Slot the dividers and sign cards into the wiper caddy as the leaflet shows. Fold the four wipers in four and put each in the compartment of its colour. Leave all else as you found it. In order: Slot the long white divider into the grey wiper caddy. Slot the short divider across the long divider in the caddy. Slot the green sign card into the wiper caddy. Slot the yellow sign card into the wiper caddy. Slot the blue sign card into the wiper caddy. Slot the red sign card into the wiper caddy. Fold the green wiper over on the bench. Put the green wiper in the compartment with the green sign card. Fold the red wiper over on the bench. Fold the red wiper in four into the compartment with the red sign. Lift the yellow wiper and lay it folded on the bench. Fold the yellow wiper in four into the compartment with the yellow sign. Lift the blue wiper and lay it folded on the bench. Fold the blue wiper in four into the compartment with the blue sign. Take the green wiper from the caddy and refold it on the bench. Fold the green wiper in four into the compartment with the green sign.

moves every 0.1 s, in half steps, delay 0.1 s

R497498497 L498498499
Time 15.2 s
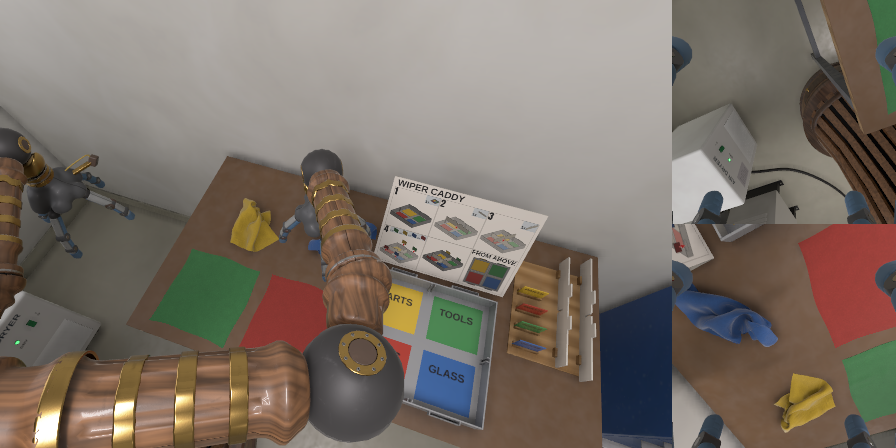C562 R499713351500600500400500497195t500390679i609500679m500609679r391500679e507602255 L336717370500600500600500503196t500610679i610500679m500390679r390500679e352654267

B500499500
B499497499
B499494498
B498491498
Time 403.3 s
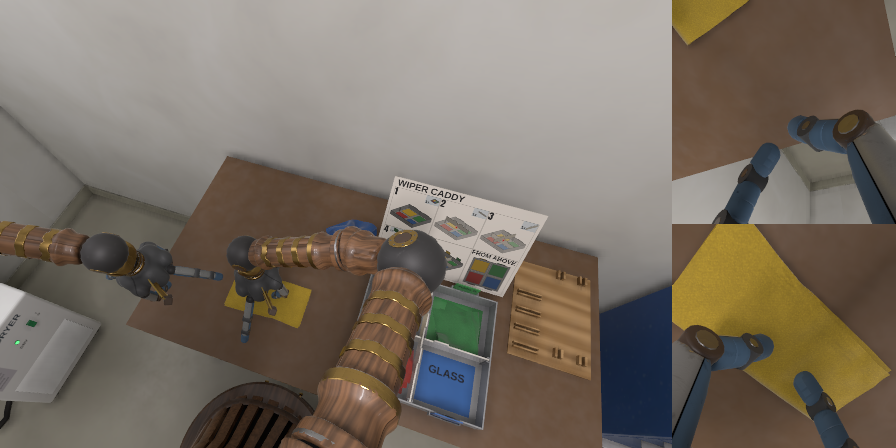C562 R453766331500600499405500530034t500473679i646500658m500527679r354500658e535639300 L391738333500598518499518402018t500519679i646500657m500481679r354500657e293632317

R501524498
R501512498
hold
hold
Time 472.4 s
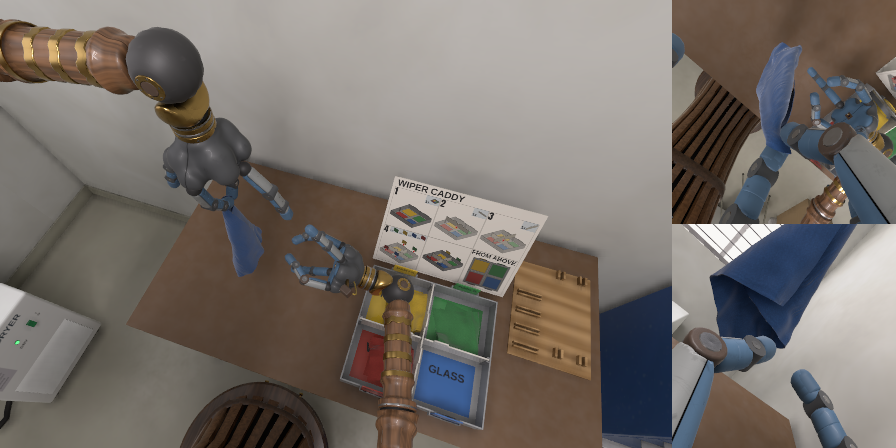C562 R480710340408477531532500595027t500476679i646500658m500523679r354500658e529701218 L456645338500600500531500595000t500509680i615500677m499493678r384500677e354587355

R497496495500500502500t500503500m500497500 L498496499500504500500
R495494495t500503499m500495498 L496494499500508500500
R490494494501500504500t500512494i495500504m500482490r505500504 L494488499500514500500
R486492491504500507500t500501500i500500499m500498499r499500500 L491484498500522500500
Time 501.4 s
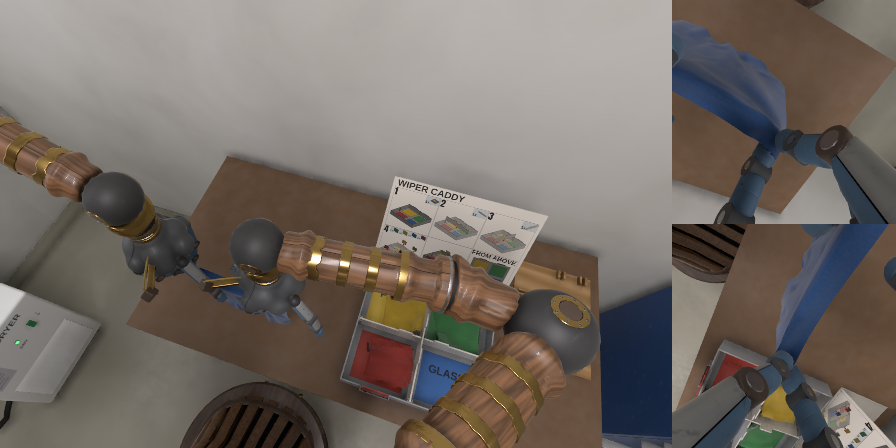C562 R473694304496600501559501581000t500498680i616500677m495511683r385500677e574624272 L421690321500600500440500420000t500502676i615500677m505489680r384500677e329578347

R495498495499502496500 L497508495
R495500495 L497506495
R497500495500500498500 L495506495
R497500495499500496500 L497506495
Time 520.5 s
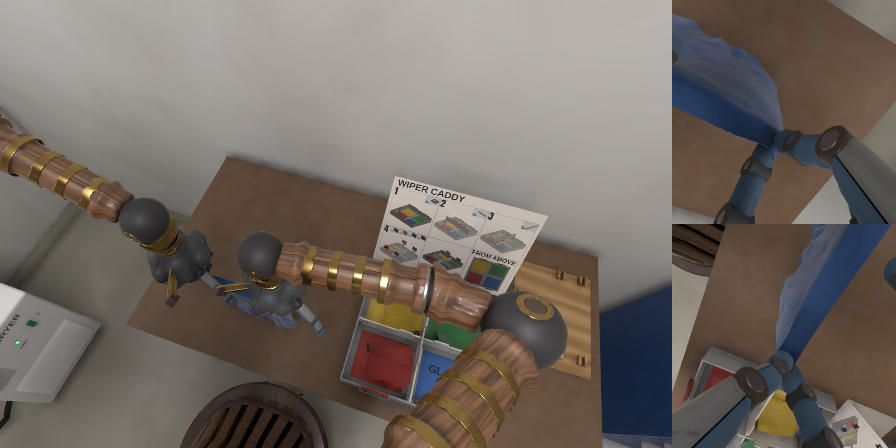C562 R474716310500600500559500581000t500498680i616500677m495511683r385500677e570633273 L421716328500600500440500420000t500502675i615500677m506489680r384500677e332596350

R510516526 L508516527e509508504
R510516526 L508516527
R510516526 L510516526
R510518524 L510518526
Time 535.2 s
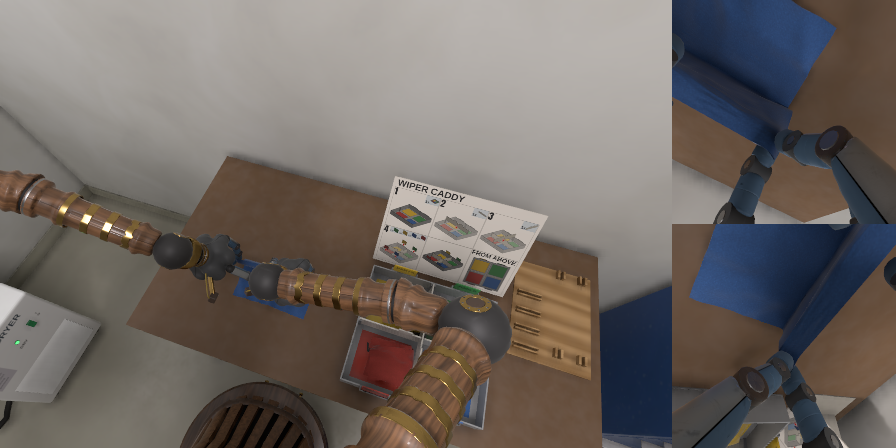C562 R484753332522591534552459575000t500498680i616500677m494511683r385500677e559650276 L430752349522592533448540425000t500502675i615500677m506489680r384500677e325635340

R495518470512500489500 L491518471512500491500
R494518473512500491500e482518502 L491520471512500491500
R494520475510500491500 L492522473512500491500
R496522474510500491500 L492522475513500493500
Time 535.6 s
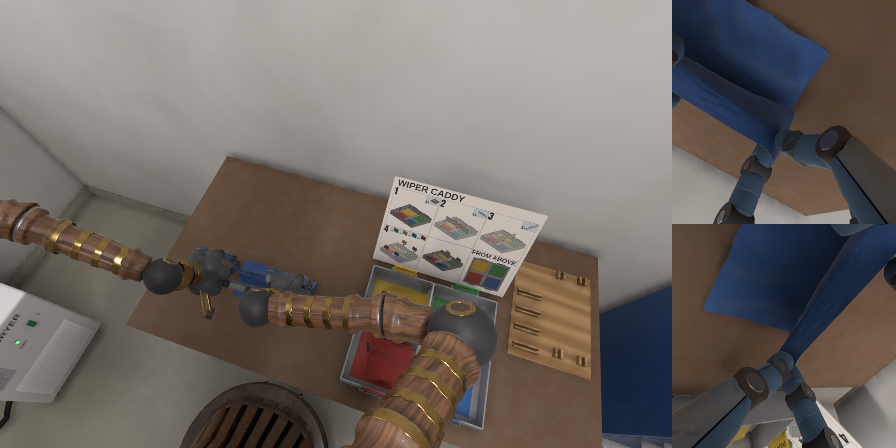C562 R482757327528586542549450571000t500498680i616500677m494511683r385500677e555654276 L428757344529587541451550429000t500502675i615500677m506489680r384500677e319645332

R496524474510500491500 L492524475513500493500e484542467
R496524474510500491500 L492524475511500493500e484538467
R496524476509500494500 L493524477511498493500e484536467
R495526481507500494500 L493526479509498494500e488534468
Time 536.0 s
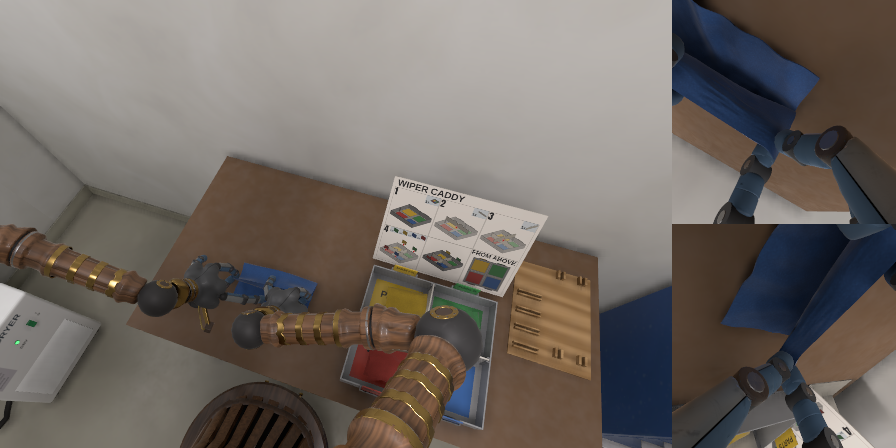C562 R481762322533581548546442567000t500498680i616500677m494511683r385500677e551660275 L427762339533581548454558433000t500502675i615500677m506489680r384500677e315654324

R498528482507500494500 L493528481507500496500e488534468
R498528484507500494500 L492530485507500496500e481542453
R499524486505500497500 L492528485505500497500e464560416
R499520488503500497500 L495524487505500497500e454574383
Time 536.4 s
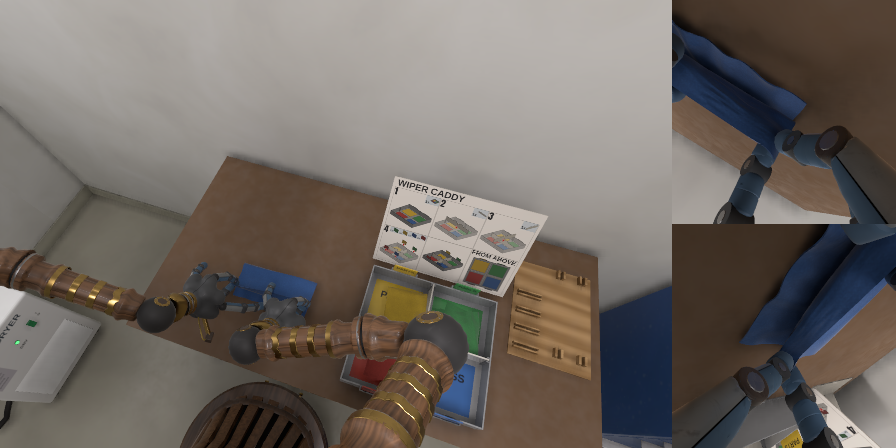C562 R480768319535578552544437564000t500498680i616500677m494511683r385500677e547665274 L426768336535578552456563436000t500502675i615500677m506489680r384500677e310664312

R499514488503500497500 L495516489e460574372
R500508492 L497510495e473564377
R503504497 L500504500502500500500e488538421
Le498514472
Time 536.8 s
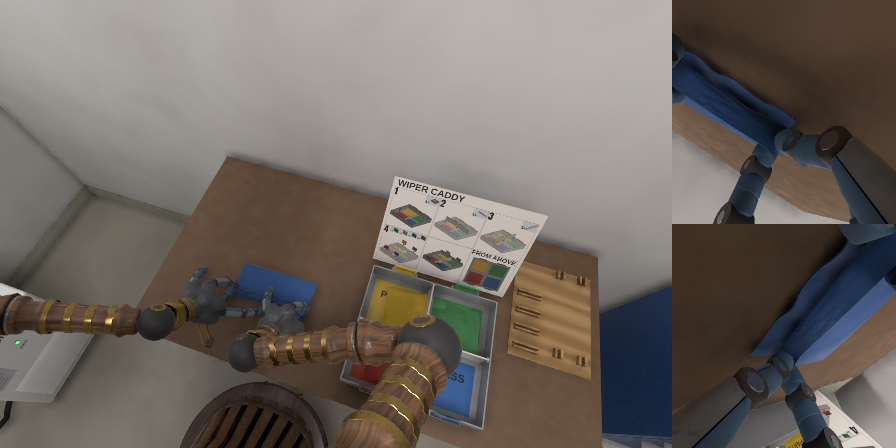C562 R480770318536576554543435563000t500498680i616500677m494511683r385500677e546667273 L426770335536576553457564437000t500502675i615500677m506489680r384500677e305677288

hold
hold
hold
hold
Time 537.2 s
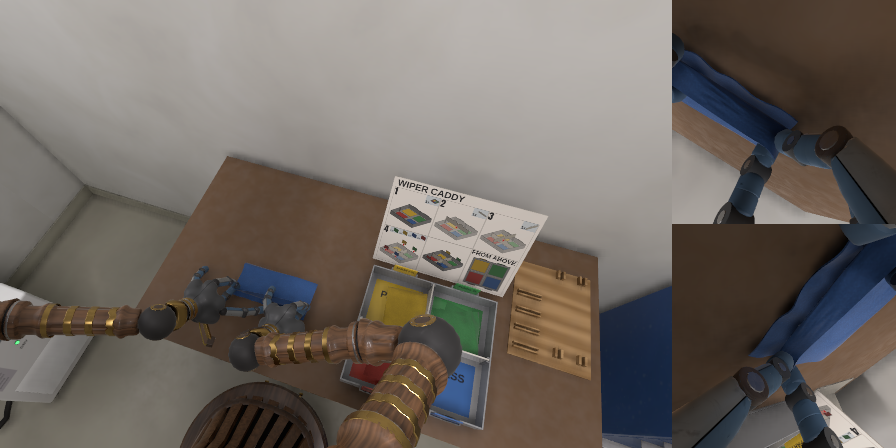C562 R480771318536577553543436563000t500498680i616500677m494511683r385500677e546667273 L426770335537576553457565437000t500502675i615500677m506489680r384500677e305677287

hold
hold
hold
R502498500t500531478m505451460r499500500 L498498499t500478483m495544463
R502496500t500518488i508500496m505462471r492500496 L498496499t500486489i508500496m495534474r492500496
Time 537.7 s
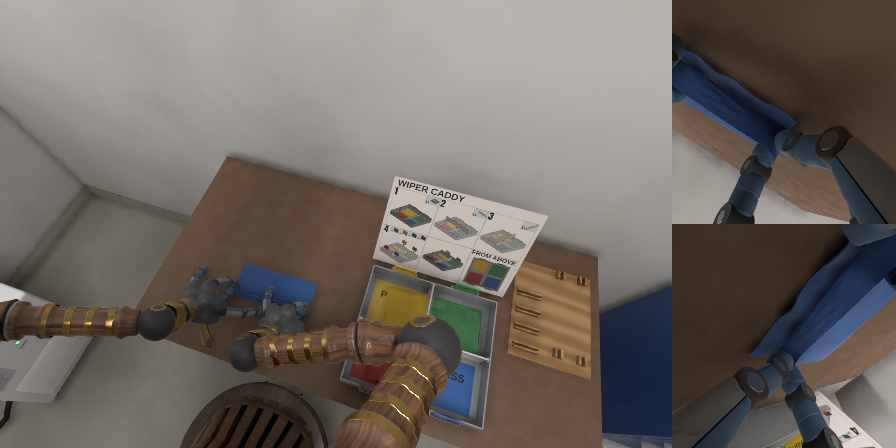C562 R480770318536577553543436563000t500498680i616500677m494511683r385500677e546667273 L426770335537576553457565437000t500502675i615500677m506489680r384500677e305677287

R501494498t500502495i520500489m504486488r483500491 L498496499t500503498i520500489m496512490r480500489
Rt500492497i522500487m504508498r478500487 L498496499t500514503i519500489m494495498r481500489
R503496497t500483501i520500486m507507496r483500489 L497496497498500500500t500516504i520500487m493493499r480500487
R501496494498502500500t500481501i513500489m508507497r487500490 L497498495t500515505i514500489m492492500r486500489
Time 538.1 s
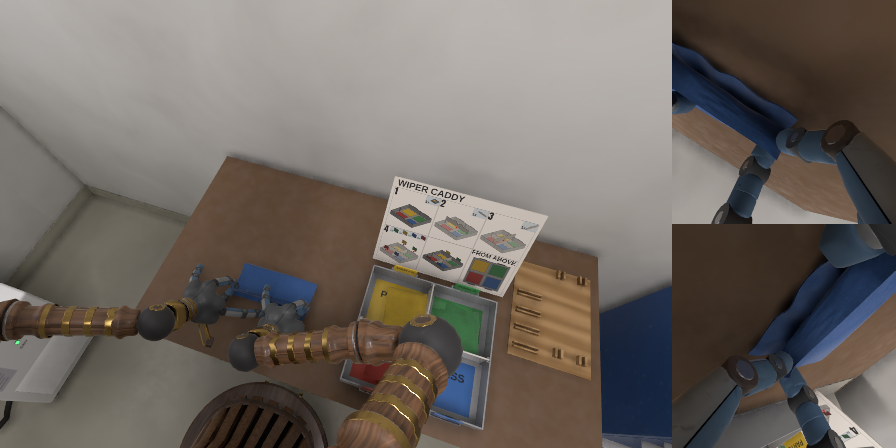C562 R480770318536577553543436563000t500494677i635500666m496513680r366500667e546666273 L426770335536576553457564437003t500510676i634500667m503488678r366500667e304676288

R498496490495500503500t500489501i508500493m503504499r490500492 L498498490495500503500t500506502m498495501
R497496486491500506500t500499500m500501501 L495496487493500506500t500500501i504500497r496500497
R495496481491500506500 L493496481492500508500t500498500i505500496r497500497
R493496477489500507500e512490499 L495496477490500509500t500498499i504500496m501500500r496500496
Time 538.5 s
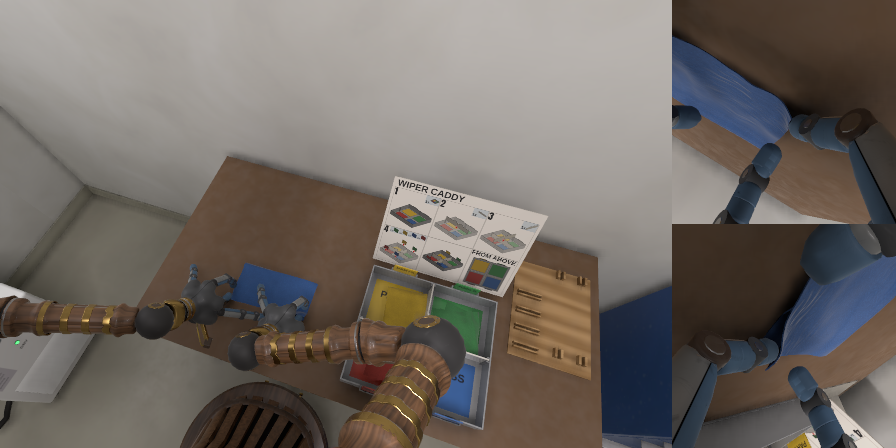C562 R480769316534580549545440566018t500481679i645500657m501518679r354500657e548666272 L424769333534580550455560434018t500519680i644500660m499482679r356500660e304675290

R493496477490500509500 L493496477488500509500r498500498
R493496477490500509500 L493498477487500507500i501500499
R493498477489500507500 L495498477489500507500i504500496
R493498481491500506500 L493496481491500506500i504500496
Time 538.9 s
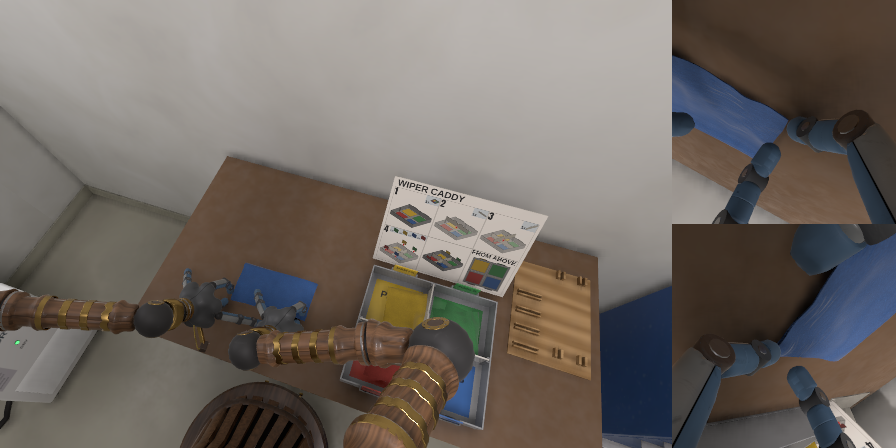C562 R478769311529586543548448571016t500482679i646500657m500518679r354500657e551664271 L423769328530586542452552429017t500518679i643500660m500482679r354500657e304673294

R497498486493500506500 L495496487495500505500
R500498490 L498498492497500503500
R499496494496500501500 L497494495497500503500i503500497
R497490497497500503500 L494488499497500503500i503500497
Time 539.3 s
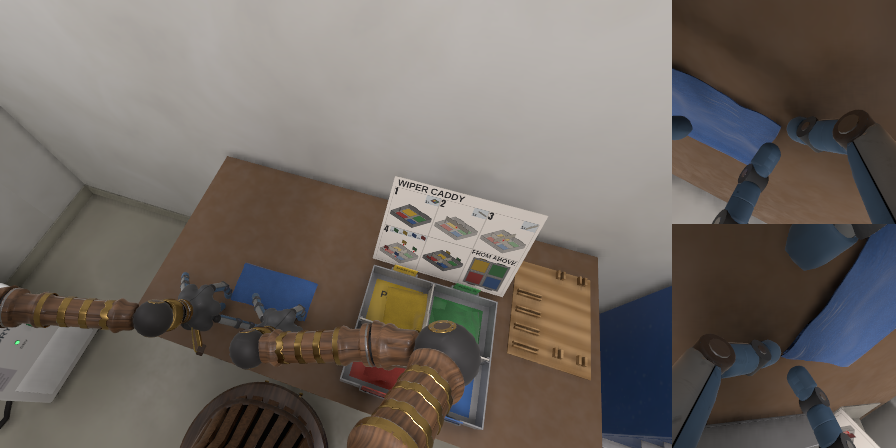C562 R477769308527588539550453573016t500482679i646500657m500518679r354500657e552664270 L422769325527588539450547427017t500518679i643500660m500482679r354500657e304672295

R498480499495500505500e510484506 L486480501495500503500
R497470497491500506500 L478472501491500506500
R495460495489500507500 L472460502488500509500i503500497
R495456495486500509500 L466452506486500509500
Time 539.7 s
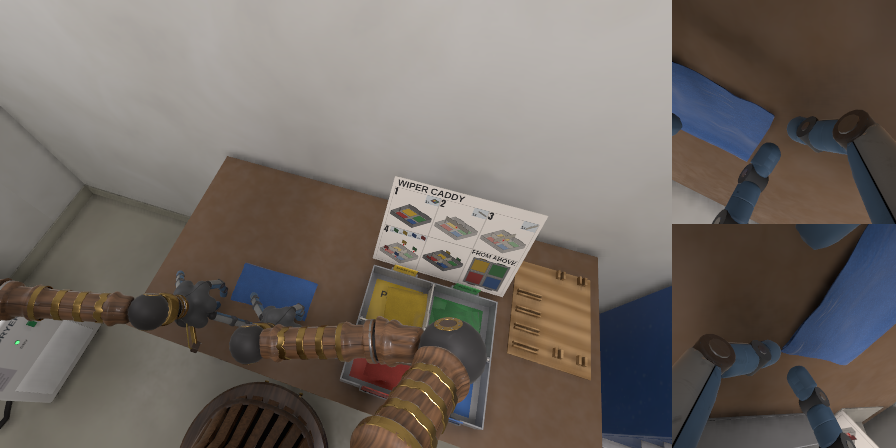C562 R476764307523591534551459575016t500482679i646500657m500518679r354500657e555660270 L418764326524591534449541425017t500518679i642500661m500482679r354500657e301666299

R495454497486498509500e522468505 L461452509486500509500
R492458500485494508500 L458454514488500511500i503500497
R492468502487488505500 L455458519488500509500
R494474501490484502500 L454462521489500507500i503500497
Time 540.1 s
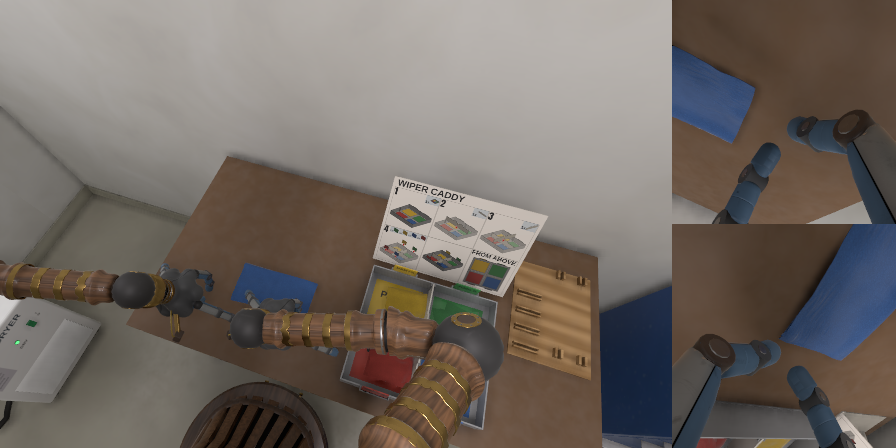C562 R474754307517596525551470581016t500482679i646500657m500518679r354500657e559653272 L408754328517595525446530421017t500518679i641500662m500482679r354500657e296654305

R494478501490482502500 L452462524492500508500i503500497
R495478503490482502500 L452462524490500509500i503500497e481438525
R495478503490482502500 L455464525489500507500i503500497e483438523
R495478503490482502500 L456464525491500506500i503500497e484440518
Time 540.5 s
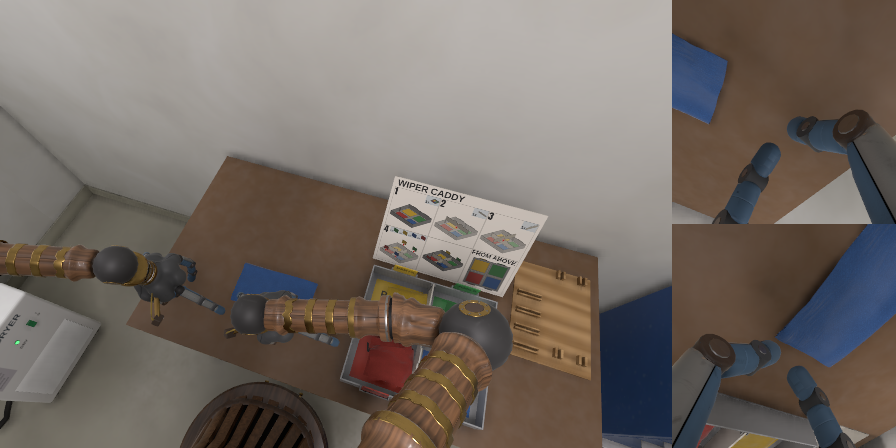C562 R472750308512597519539477589016t500482679i646500657m500518679r354500657e560647276 L397745333512598517445521419017t500518679i638500664m500482679r354500657e290641309

R495480503490482502500 L456464523491500506500i504500496
R496480501490484502500 L456464521491500506500
R496484499492488502500 L461470517491500506500i506500495
R496486501494490501500e497480515 L471476515493500506500
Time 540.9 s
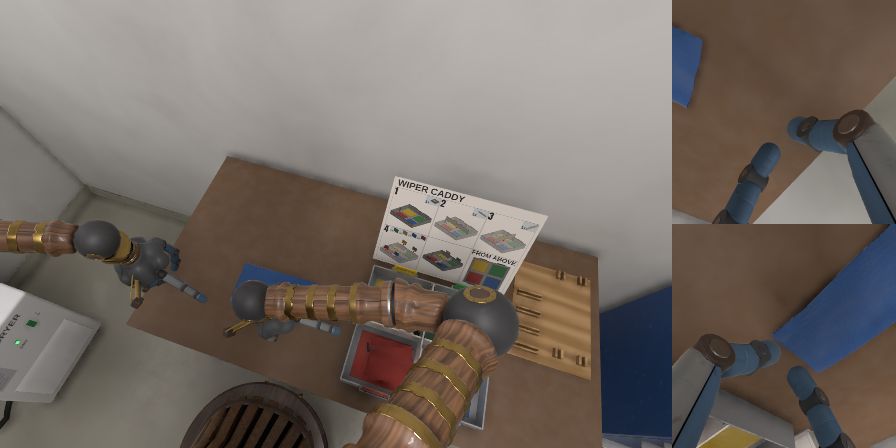C562 R471745309509599514527485595016t500482679i646500657m500518679r354500657e561641279 L387738338508599510444513418017t500518679i637500666m500482679r354500657e286629310

R500492500496494501500e497484513 L481484508
R502496500498496500500 L491490504499500502500i505500496
L496496501i505500496
L500498498i505500496
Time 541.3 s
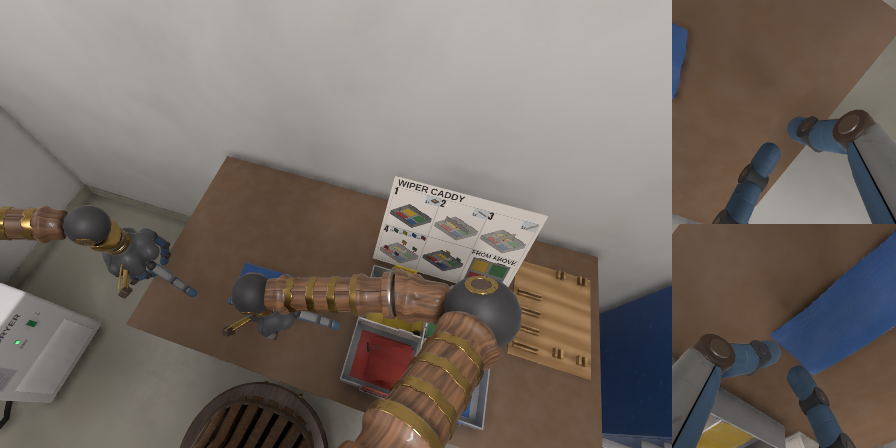C562 R470744309508599511523487597016t500482679i646500657m500518679r354500657e560639281 L383735341506600508443509418017t500518679i640500663m500482679r354500657e285625311

R501498496 Li504500496
Li503500497
hold
hold
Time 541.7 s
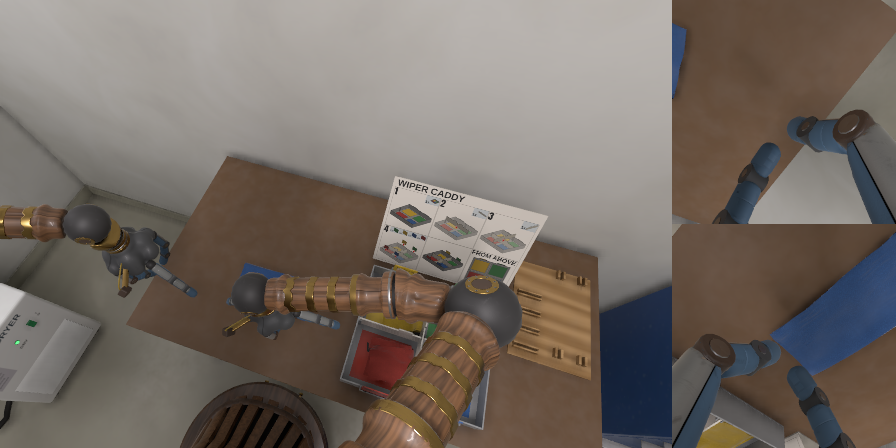C562 R470744309508599511523487597016t500482679i646500657m500518679r354500657e560639281 L383735341505600508443509418017t500518679i645500658m500482679r354500657e285625311

hold
L503498497
hold
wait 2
R500500500500496500500t500495500m500505500
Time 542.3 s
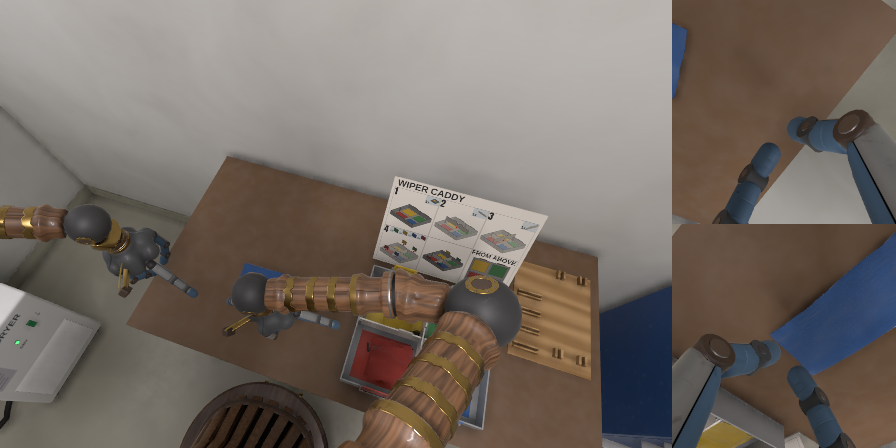C562 R470744309508599511523487597016t500482679i646500657m500518679r354500657e560639281 L383735341505600508443509418017t500518679i646500658m500482679r354500657e286626311

R499502504500492500500t500491500m500509500
R497506507500486500500
R494508512498478499500t500496500
R493510516498472499500
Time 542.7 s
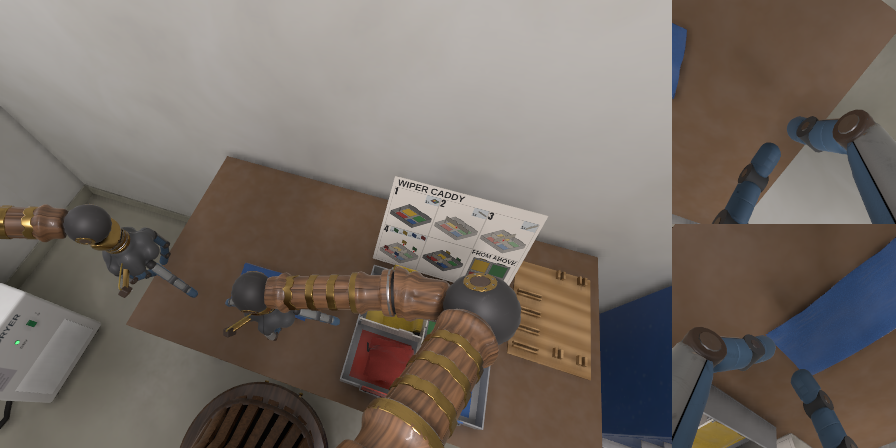C562 R469745311507599511514488598032t500474679i646500657m500525679r354500657e559637284 L383735341505600508443509418017t500518679i646500658m500482679r354500657e286626311

R492512518498468500500
R492512518496468501500e484474526
R494512518496468499500
R494512518498468499500
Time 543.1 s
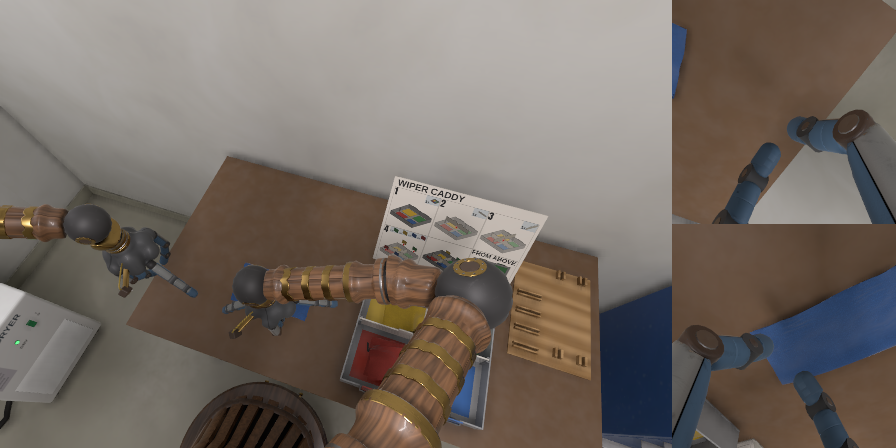C562 R467748315505599510490490599034t500473679i646500657m500527679r354500657e555632289 L383735341505600508443509418017t500518679i646500658m500482679r354500657e286625311

R492512516498468500500
R492512516496468501500
R492512518496468501500
R492510518498468500500e477482524
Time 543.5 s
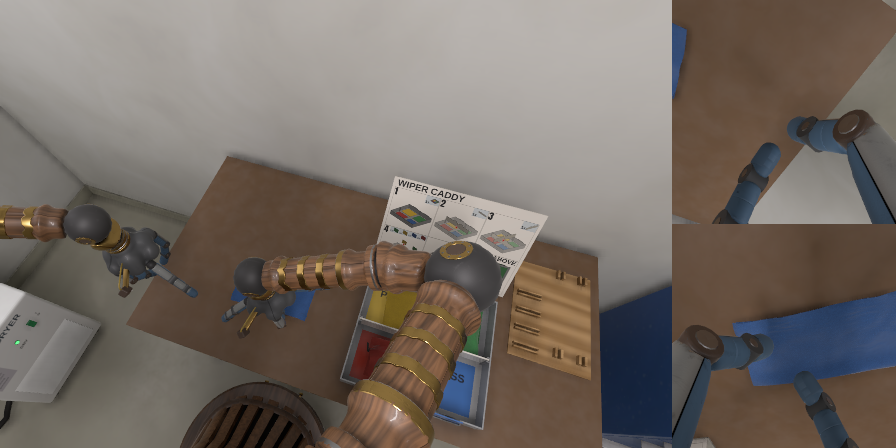C562 R465751320503600509465493593034t500473679i646500657m500527679r354500657e551630293 L383735341505600508443509418017t500518679i646500658m500482679r354500657e286626311

R494510518498468500500e477480524
R492512518496468501500e474486522
R492512518496468499500e476490520
R492512516498466499500e474490520
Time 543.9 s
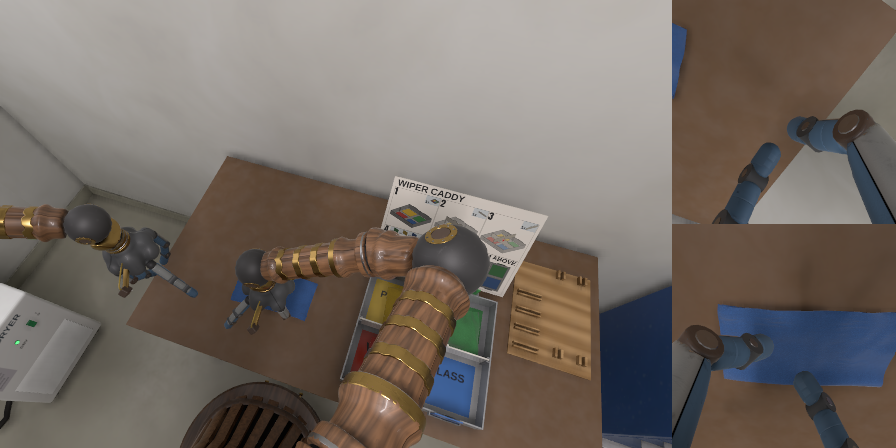C562 R463754324502600506442496582034t500473679i646500657m500527679r354500657e545626298 L383735341505600508443509418017t500518679i646500658m500482679r354500657e286626311

R492512516498468500500e474488520
R492512518496468501500
R492512518496468501500
R492512518498468500500
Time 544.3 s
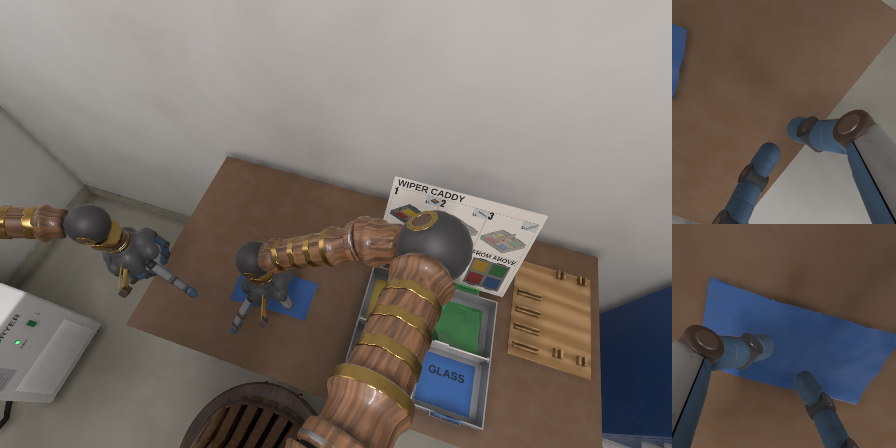C562 R461757329500600504423498564034t500473679i646500657m500527679r354500657e540624303 L383735341505600508443509418017t500518679i646500658m500482679r354500657e286626311

R494510518498468499500
R493510516498468499500e483510506
R493512514498468500500e489524498
R494516512498472500500e487526499
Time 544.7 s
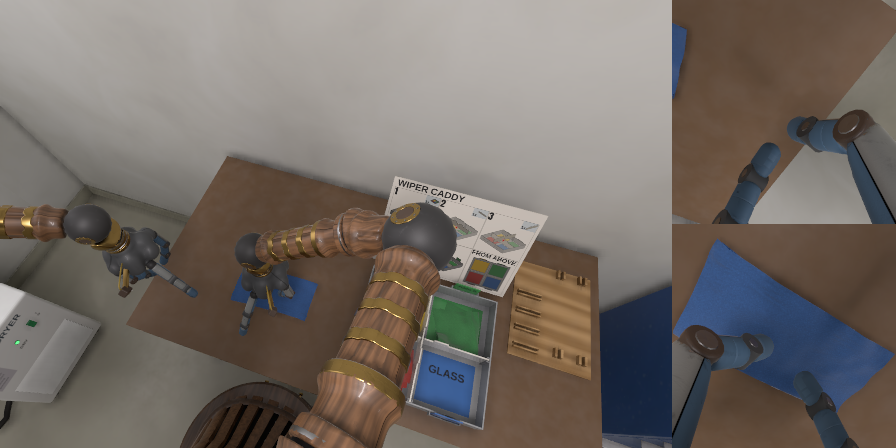C562 R459760333500600502409500542034t500473679i646500657m500527679r354500657e536626304 L383735341505600508443509418017t500518679i646500658m500482679r354500657e286626311

R494520512498478500500e481518505
R496530509500488500500
R499536502
R500530498500500500500
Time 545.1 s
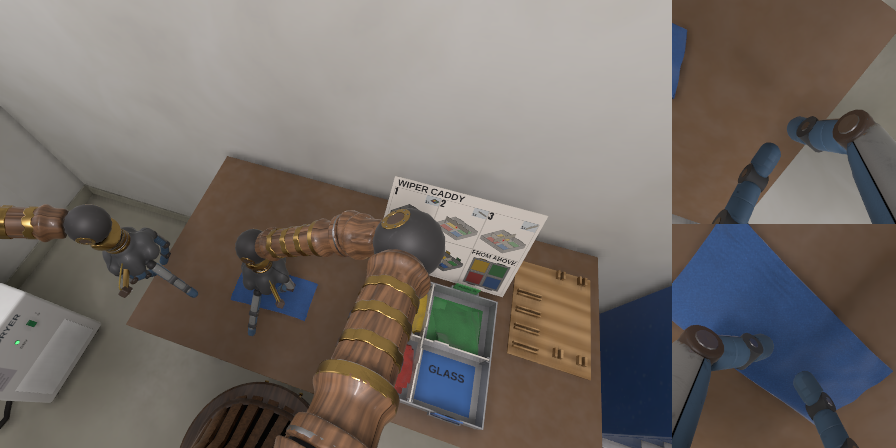C562 R457766336500600500404500529034t500473679i646500657m500527679r354500657e532631304 L383735341505600508443509418017t500518679i646500658m500482679r354500657e286626311

R501518498
hold
R501500498
hold
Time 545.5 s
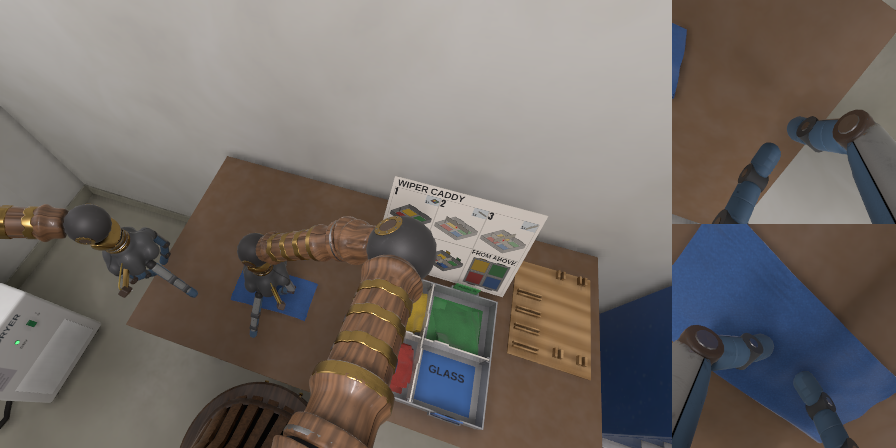C562 R457770336500600500404500529034t500473679i646500657m500527679r354500657e531633304 L383735341505600508443509418017t500518679i646500658m500482679r354500657e286626311

hold
R500500498
R501502498
R501504496
R501506496
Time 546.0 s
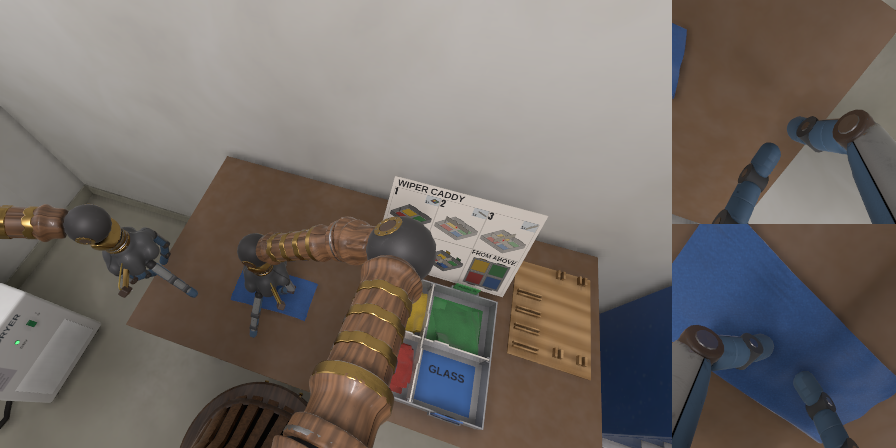C562 R457771336500600500404500529034t500473679i646500657m500527679r354500657e531633304 L383735341505600508443509418017t500518679i646500658m500482679r354500657e286626311

R501506498
R501506498e502520491
R500506498e505528486
R499506496e505526486
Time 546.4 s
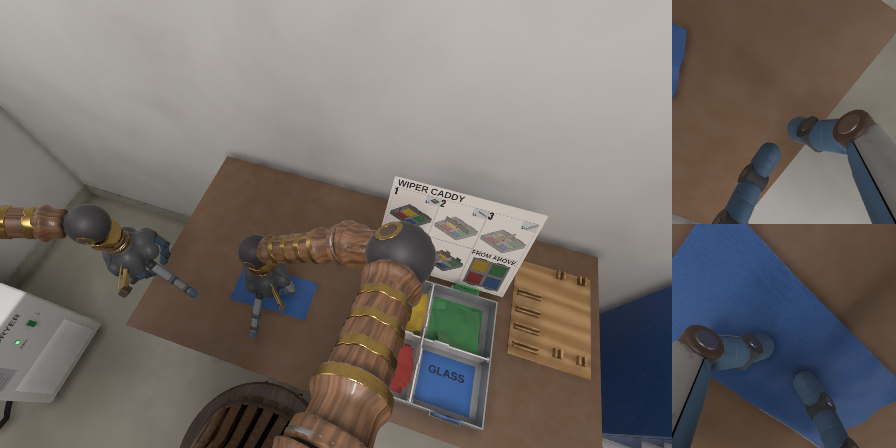C562 R457772336500600500404500529033t500473679i646500657m500526679r354500657e532637302 L383735341505600508443509418017t500518679i646500658m500482679r354500657e286626311

R501504496
R501506496
hold
hold
R503506497t500504500m500496500
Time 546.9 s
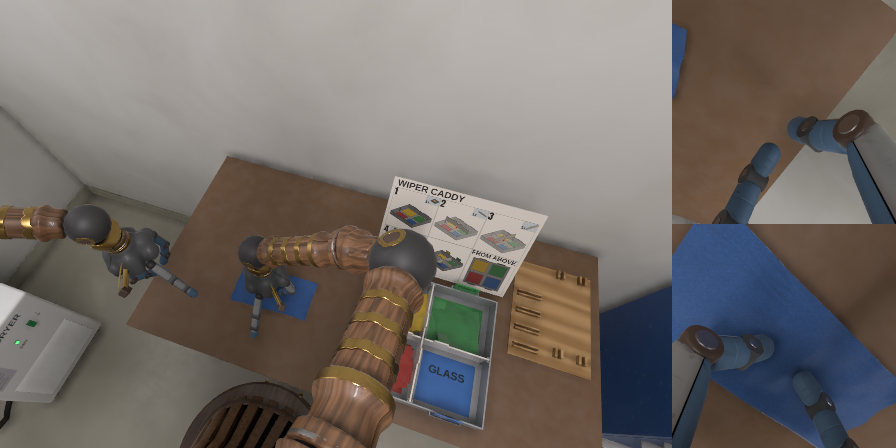C562 R457772336500600500404500529032t500474679i646500657m500526678r354500657e532638301 L383735341505600508443509418017t500518679i646500658m500482679r354500657e286626311

R507504494
R509504494t500504500
R507504494t500504501m500496501
R507504494t500503501
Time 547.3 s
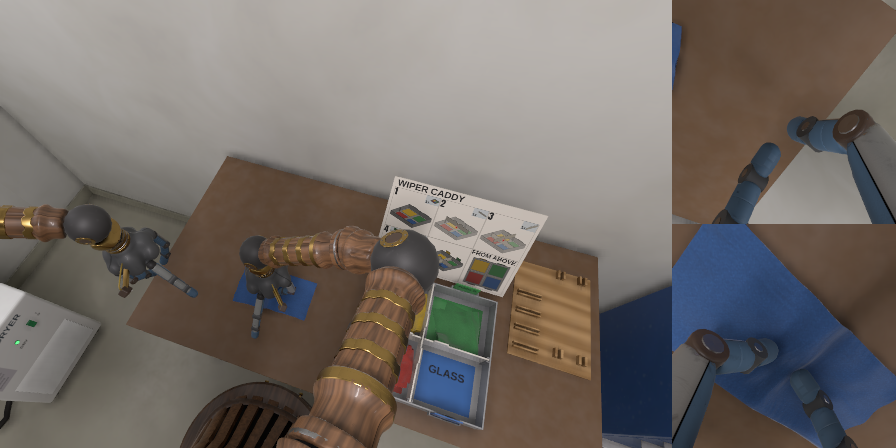C562 R458773335500600500404500530022t500480678i646500657m500521678r354500657e533638301 L383735341505600508443509418017t500518679i646500658m500482679r354500657e286626311

R507504494t500504501m500496501
R507506494t500504500m500495500
R509506494t500504500m500495500
R509506494t500504500m500496500
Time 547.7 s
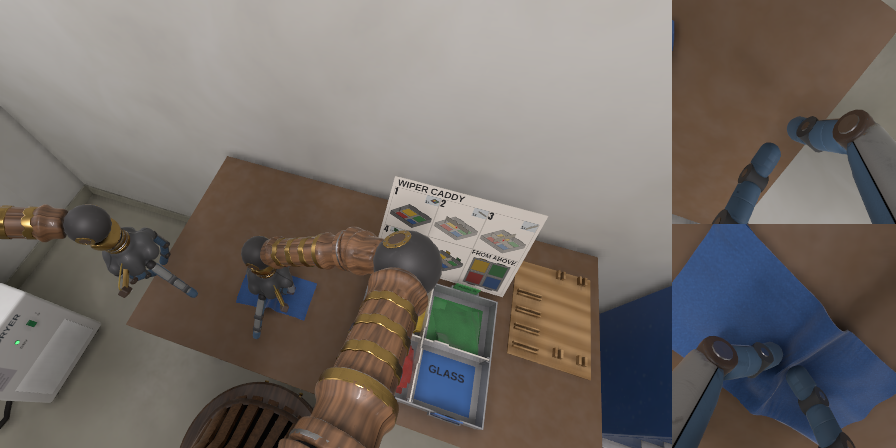C562 R460772335500600500404500529009t500486678i646500657m500515678r354500657e535638300 L383735341505600508443509418017t500518679i646500658m500482679r354500657e286626311

R509504494t500504501m500496501
R508504492t500504501m500496501
R507506494t500504500m500496500
R505506495t500505500m499500500
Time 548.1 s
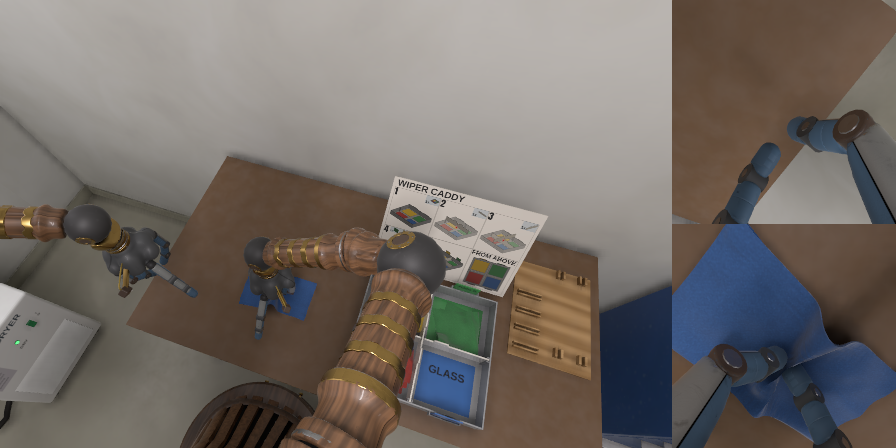C562 R461772335500600500404500529001t500491679i646500657m500511679r354500657e536638300 L383735341505600508443509418017t500518679i646500658m500482679r354500657e286626311

R505506495500500500500t500505497i500500501m500492496r501500501
Rt500516489i497500503m500475484r506500505
R503508495t500526481i492500506m500461471r507500506
Rt500530478i492500506m500457465r508500506
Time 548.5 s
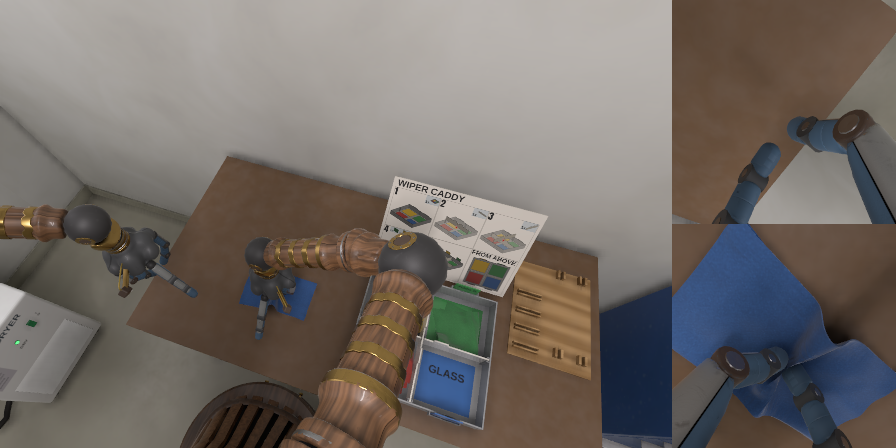C562 R461772335500600500404500529000t500491679i642500660m500511679r358500661e536638299 L383735341505600508443509418017t500518679i646500658m500482679r354500657e286626311

Ri492500506r508500506
Ri492500506m500458466r508500506
Ri492500505r508500505
R503504495i492500505r508500505
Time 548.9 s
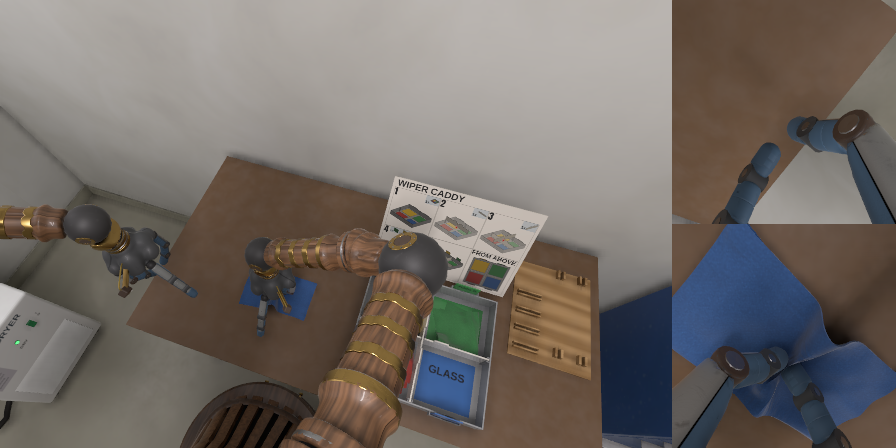C562 R461772335499600500404499529000t500491679i632500668m500510679r368500668e536638299 L383735341505600508443509418017t500518679i646500658m500482679r354500657e286626311

R503502495i492500505r508500505
R503496495i492500504r508500505
R503490495i492500504r509500505
R501484496i493500504r508500504
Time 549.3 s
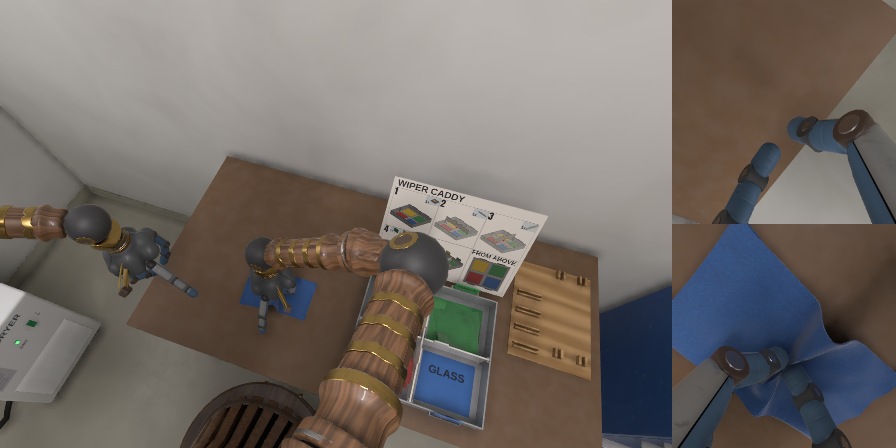C562 R461771334500600500404500529000t500491679i622500673m500510679r378500674e537637299 L383735341505600508443509418017t500518679i646500658m500482679r354500657e286626311

R501480498r506500503
R501480498i495500503r504500502
R501480498e499484506
R501480498
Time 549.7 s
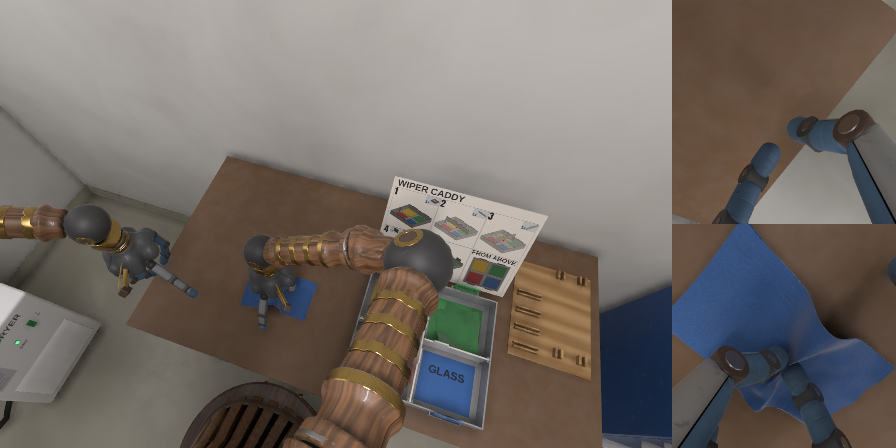C562 R461767334500600500404500529000t500491679i617500677m500510679r384500677e538634300 L383735341505600508443509418017t500518679i646500658m500482679r354500657e286625311

R501482498 L501500498
R501484498
R501484498
R500488498
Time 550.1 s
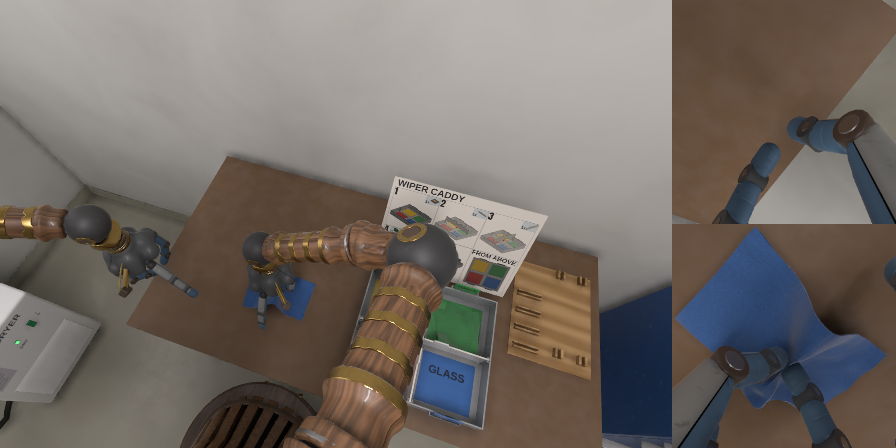C562 R461764334500600500404500529000t500491679i616500677m500510679r384500677e539632300 L383735341505600508443509418017t500518679i646500658m500482679r354500657e286626311

R500492498
hold
hold
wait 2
R501494496
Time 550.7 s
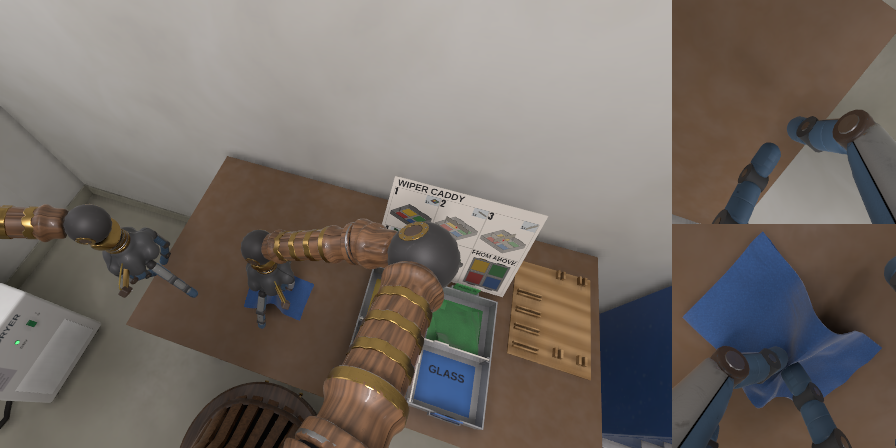C562 R461763334500600500404500529000t500491679i616500677m500510679r384500677e539631300 L383735341505600508443509418017t500518679i646500658m500482679r354500657e286626311

R501486496
R501476498
R501464498
R501450498e508468506
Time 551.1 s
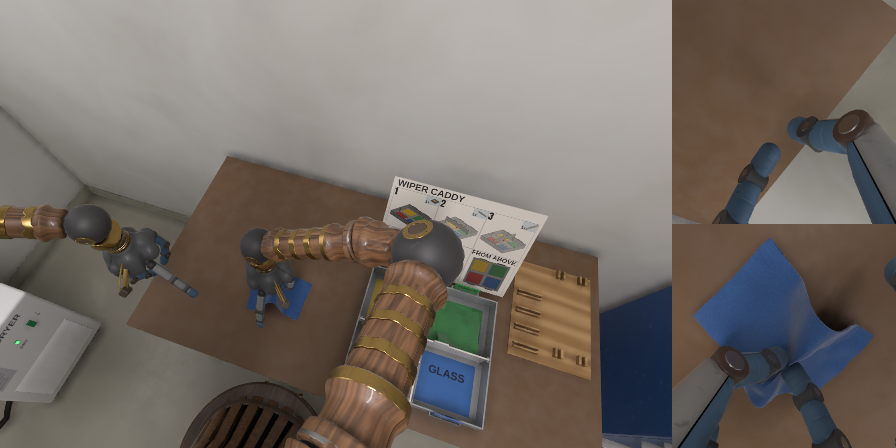C562 R461758334500600500404500529000t500491679i616500677m500510679r384500677e541628300 L383735341505600508443509418017t500518679i646500658m500482679r354500657e286626311

R501442498500502500500e512460506
R501434498e513460503
R503428495500502500500e516456500
R509428488e520454497
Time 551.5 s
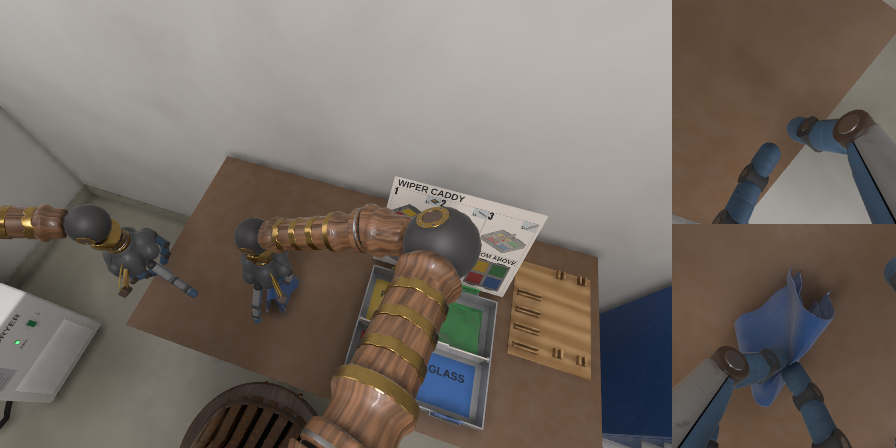C562 R461743334500600501405500531000t500491679i616500677m500510679r384500677e545619301 L383735341505600508443509418017t500518679i646500658m500482679r354500657e286626311

R518432481500502500500e527452492
R534446469
R544458459
R549466454
